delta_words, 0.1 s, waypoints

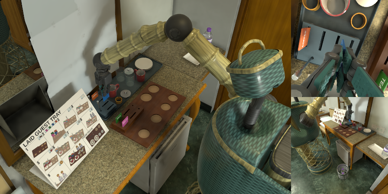R -225 1279 1213, 0 100 0, 82 0 -57, 4. Base. Camera 2178, 0 74 68, 100 0 0

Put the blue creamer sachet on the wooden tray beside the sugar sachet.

R right 80 up 30 near 50 cw 1 close 4 B499500500
